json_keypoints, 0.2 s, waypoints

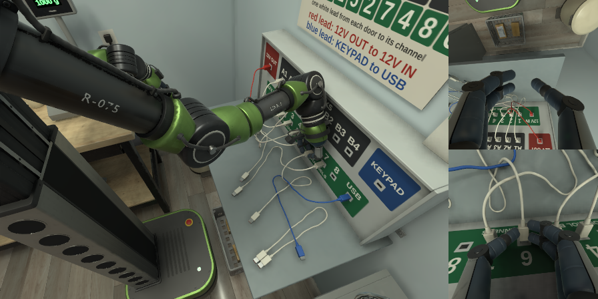R 644 -77 95, 17 7 -98, -4 100 7, 10, tips 0 -13 145, 12 14 146, -12 14 146. L 252 260 164, 37 -8 -93, 21 98 0, 24, tips 0 21 146, 12 -20 146, -12 -20 146. Base. Camera 267 -428 657, 16 62 -76, 95 -30 -5
{"right": {"points": [623.7, -85.5, 212.7, 644.6, -92.0, 93.7, 643.3, -61.7, 95.7], "thumb": [0.0, -13.3, 144.5], "index": [11.5, 14.5, 145.7], "middle": [-11.5, 13.9, 145.9]}, "left": {"points": [208.0, 269.0, 275.7, 256.6, 281.4, 164.5, 247.4, 237.9, 164.5], "thumb": [0.0, 21.2, 145.7], "index": [11.5, -20.5, 146.4], "middle": [-11.5, -20.1, 146.4]}, "base": [0.0, 0.0, 0.000]}

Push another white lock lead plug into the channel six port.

{"right": {"points": [632.4, -85.6, 212.7, 654.6, -86.7, 94.4, 653.6, -66.8, 95.7], "thumb": [0.0, 13.7, 129.5], "index": [11.5, -8.5, 134.7], "middle": [-11.5, -9.2, 134.9]}, "left": {"points": [208.1, 268.6, 275.3, 257.3, 281.4, 164.4, 248.1, 238.2, 164.1], "thumb": [0.0, 20.2, 145.5], "index": [11.5, -20.3, 146.3], "middle": [-11.5, -20.0, 146.5]}, "base": [0.4, 0.0, 0.000]}
